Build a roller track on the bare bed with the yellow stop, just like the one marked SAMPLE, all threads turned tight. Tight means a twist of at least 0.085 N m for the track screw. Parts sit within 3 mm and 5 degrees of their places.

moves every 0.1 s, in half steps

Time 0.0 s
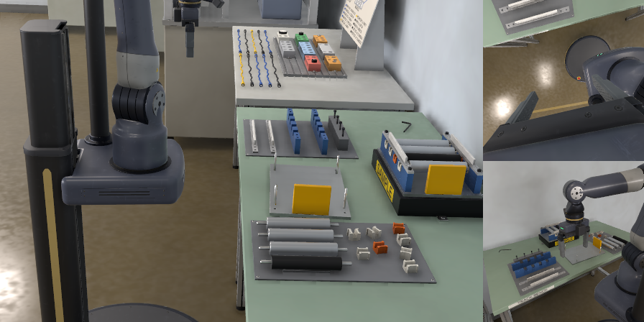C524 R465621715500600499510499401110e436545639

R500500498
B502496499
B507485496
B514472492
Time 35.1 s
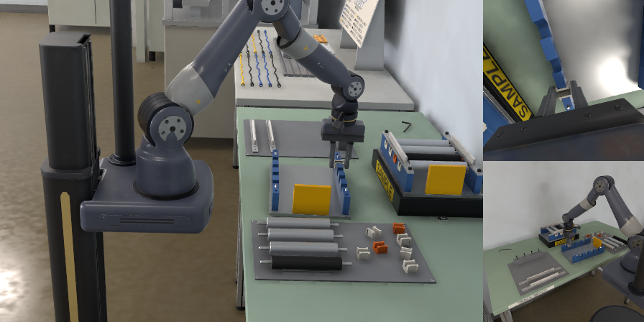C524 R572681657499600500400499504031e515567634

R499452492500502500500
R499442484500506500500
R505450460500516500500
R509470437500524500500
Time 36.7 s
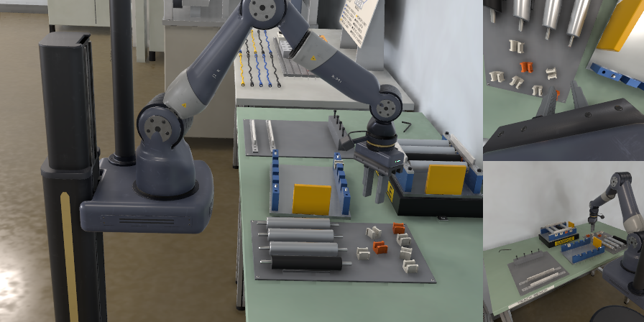C524 R582672587499600500446499584031e515564601

R507536446500520500500
R504546467500512498500
R500542486498506500500
R497530494498502500500
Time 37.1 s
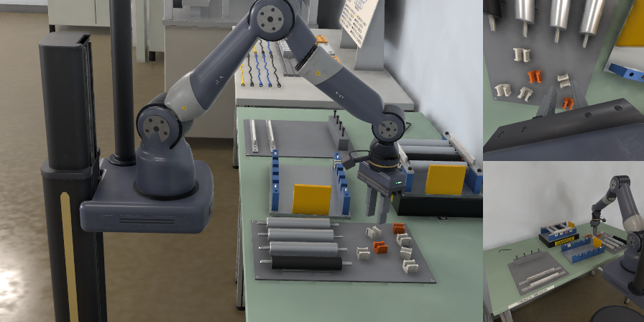C524 R583681580499600500453499588031e519568596

R500514500
R498504500
hold
hold
R498506500
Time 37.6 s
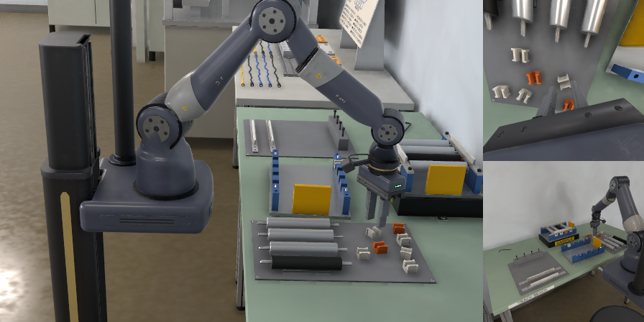C524 R583682580499600500453500588031e520569596

R498518502
R498530502
R498536500
R498532500
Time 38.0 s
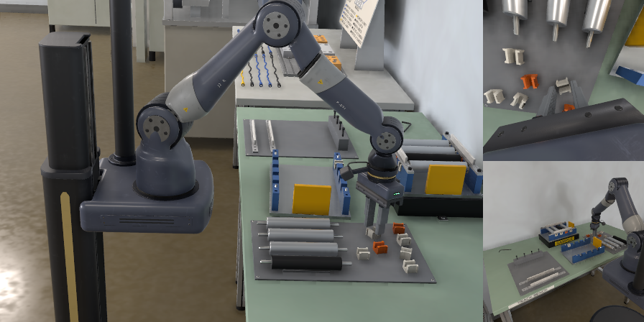C524 R583688581499600500453500588031e523572595

R498520500
R498508500
hold
hold
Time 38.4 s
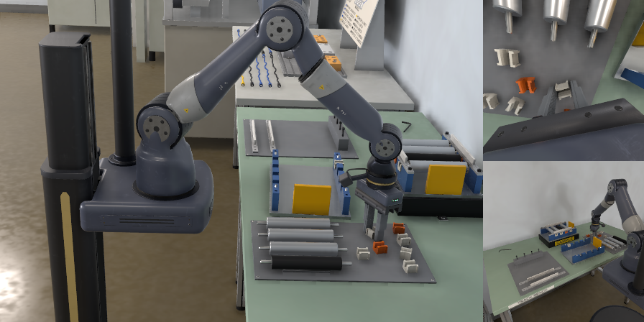C524 R583691581499600500453500588031e524573595

R498498500500500500470
hold
hold
hold
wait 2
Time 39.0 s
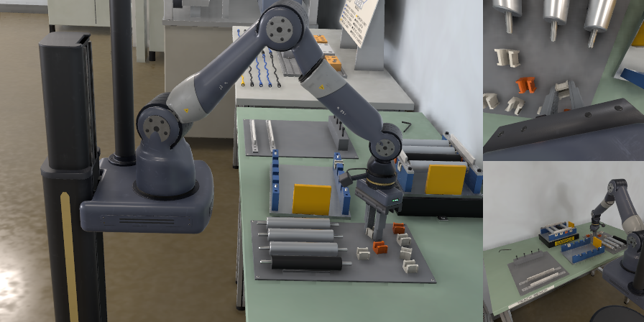C524 R583691581499600500453500588023e524573595

R498488498
R498472500
R498448502
R497428509500496500500
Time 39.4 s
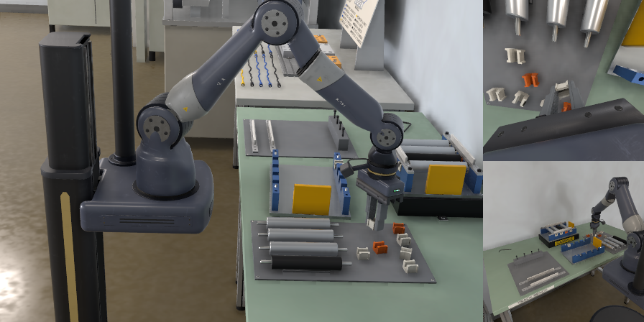C524 R583683581499600500453500588023e522571596

R492420526500486500500
R490426546500478500500
R487446573500468500500
R482468591500458500500
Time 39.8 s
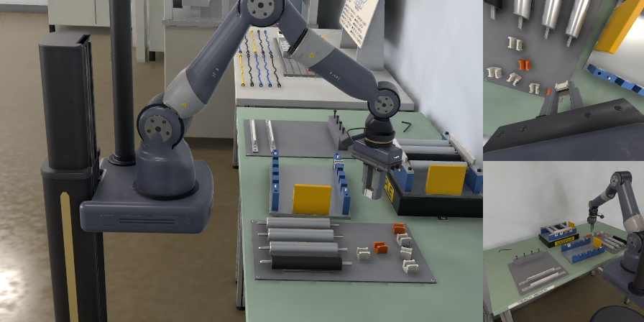C524 R581670593499600499436500577023e513563602

R479486599500454500500
R479496601502452502500
R480500603502452502500
R480500603502452500500
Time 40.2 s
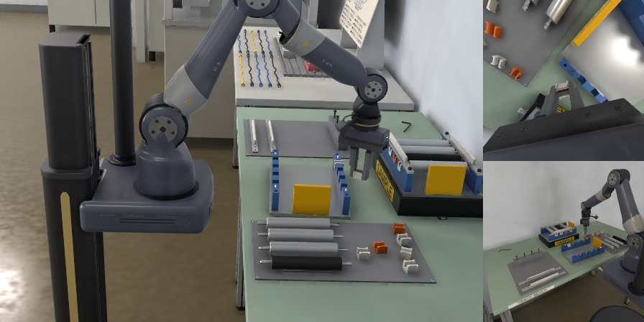C524 R577669615499600499413500549023e510560612

R480498603500452500500
R481498601500454500500
R483500597502456500500
R483502586502460500500
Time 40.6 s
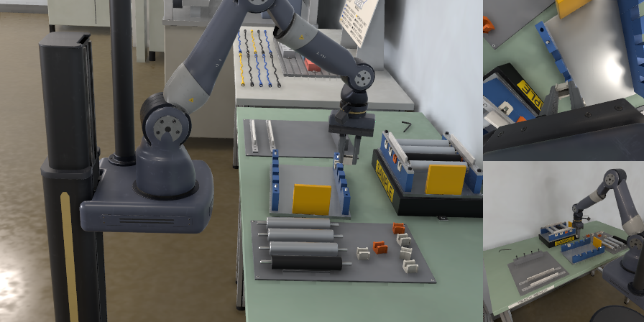C524 R573669637500600499402500517023e508559621

R487514563502470500500
R491526542500478500500
R494530521
R497526509502496500500
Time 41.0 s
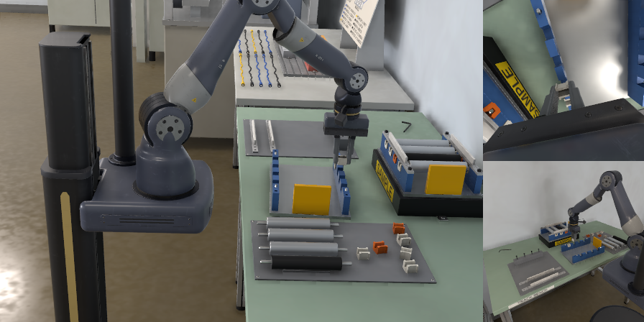C524 R572674645500600499400500504023e510561626

R498514498
hold
R498500498
hold
hold
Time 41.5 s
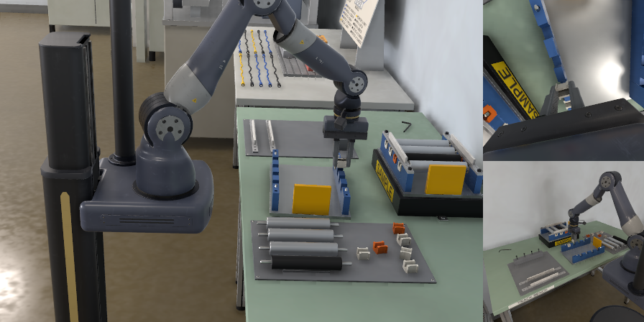C524 R572676645500600500400500503023e511562626

R500504498
R500510498
R500514498500502500500
R498514498
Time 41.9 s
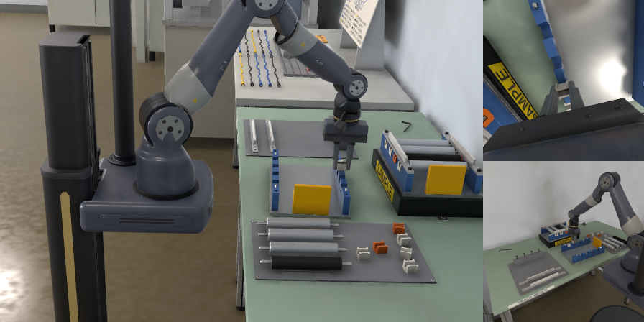C524 R572678645499600500400500504023e512563627

R498516498
R498518498
R500518498
R500516500
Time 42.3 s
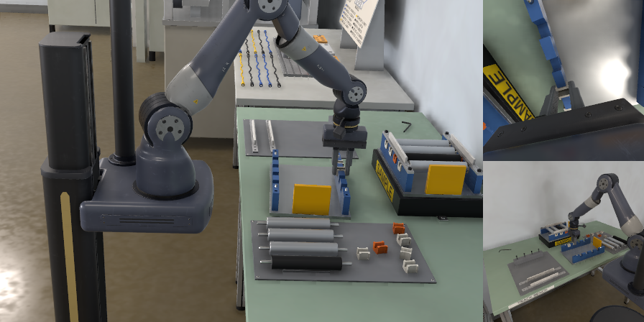C524 R572682645499600500400499504023e514564627

hold
hold
R498502498500500500510
R498502498500500500508
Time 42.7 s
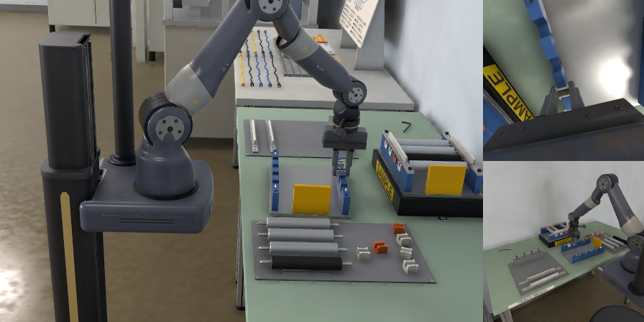C524 R572683645499600499400499504027e514565628

hold
hold
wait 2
R500488498
R500474498
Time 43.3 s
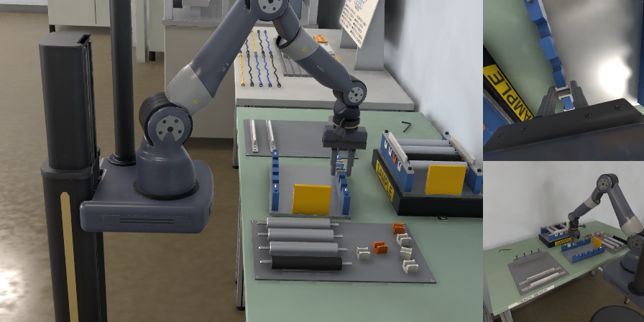C524 R572681645499600499400499504031e514564628

R501452494
R504440487
R514452465
R526470443
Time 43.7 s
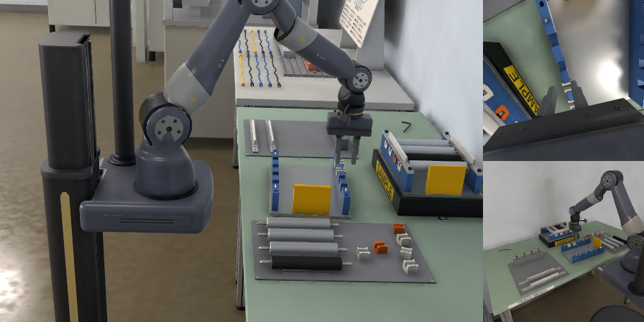C524 R574671640500600499400500504031e510561624

R535484423
R539494410
R542500405500502500500
R544500403
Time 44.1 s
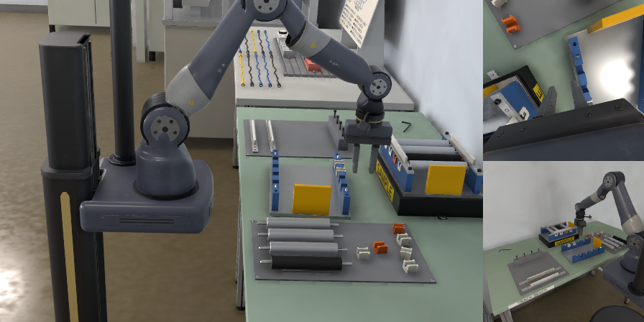C524 R583670621499600500400499505031e514562616

R544500403
R542500405
R542498407
R542500407500502500500
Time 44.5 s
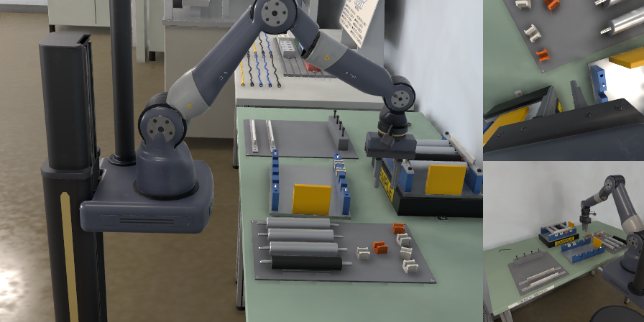C524 R592670601499600500400499505031e520567607

R536512416
R530524428
R520536452
R513544471498502498500
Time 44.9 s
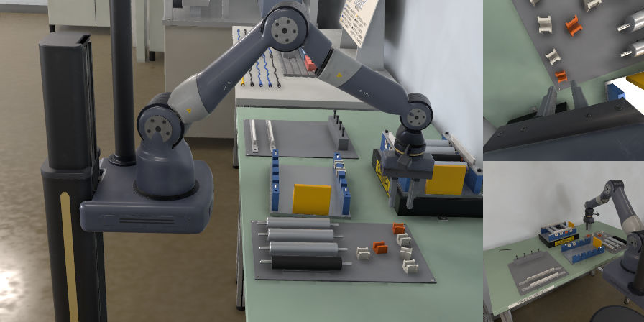C524 R598677587499600501400499506031e526575600

R504540489
R499530496
R498514498
hold
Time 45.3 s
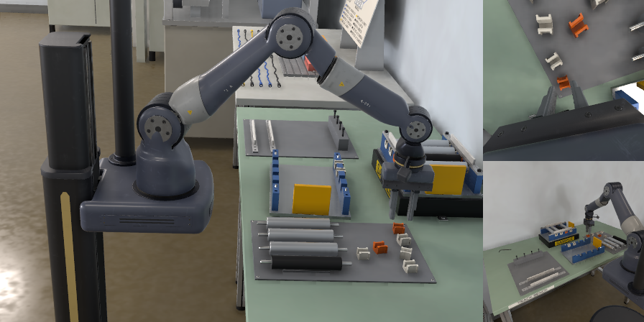C524 R599682586499600500400499507031e529578599

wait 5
R498498500
hold
hold
R496508501
R496518503500498500500
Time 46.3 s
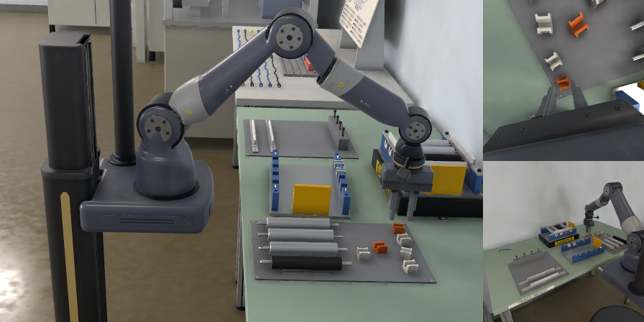C524 R599683586499600500400499507031e529578599

R498530502
R498536500
R498534498
R498522498
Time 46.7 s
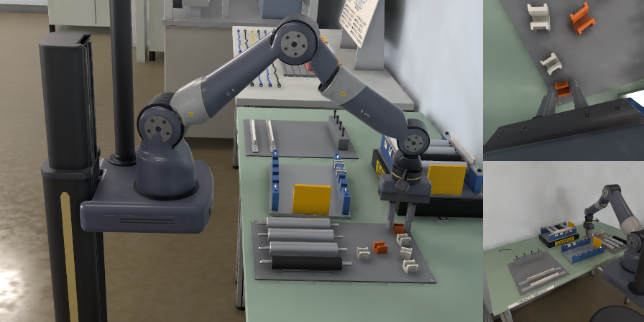C524 R599690587499600500400499506031e532581598

R498508500
R498502500
hold
R498498500500500500470
R498498500
